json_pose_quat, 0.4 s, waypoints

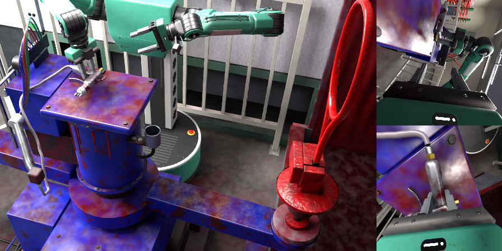R 661 9 1196, 0 13 -99, -93 35 5, 30. L 530 153 1274, 34 -89 -31, 11 -30 95, 64. Camera 1789 693 2120, -71 -19 -68, -28 96 2
{"right": {"position": [0.661, 0.009, 1.196], "rotation": [0.036, -0.566, 0.822, 0.055], "gripper": 0.030}, "left": {"position": [0.530, 0.153, 1.274], "rotation": [0.575, 0.798, 0.145, 0.107], "gripper": 0.064}}

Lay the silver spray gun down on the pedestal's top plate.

{"right": {"position": [0.689, 0.014, 1.192], "rotation": [0.014, -0.434, 0.900, 0.016], "gripper": 0.000}, "left": {"position": [0.529, 0.153, 1.275], "rotation": [0.576, 0.798, 0.144, 0.108]}}
